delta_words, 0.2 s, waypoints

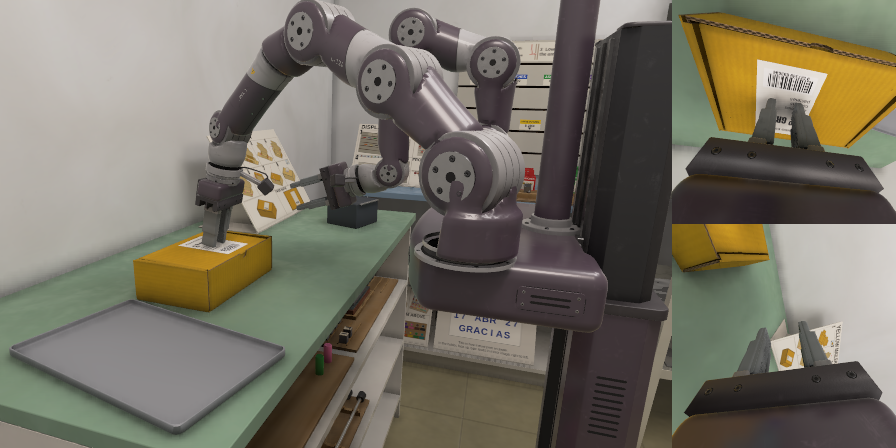R -78 208 1090, -90 31 32, -29 -95 9, 41. L -240 270 938, -19 98 7, -33 0 -94, 24. Base. Camera 1161, 1 24 97, 100 -2 0

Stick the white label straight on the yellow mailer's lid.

R left 1 tipaway 0 L right 17 up 13 near 5 tipaway 0 B500500500
